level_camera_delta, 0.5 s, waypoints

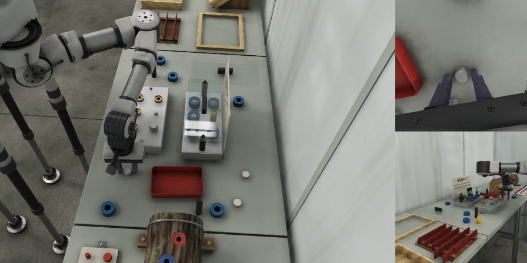R -184 947 591, -1 100 1, -100 -1 -1, 36. Base. Camera 968, 3 78 62, 100 -4 0

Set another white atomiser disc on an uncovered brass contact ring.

R500502500500500500484 B500500500
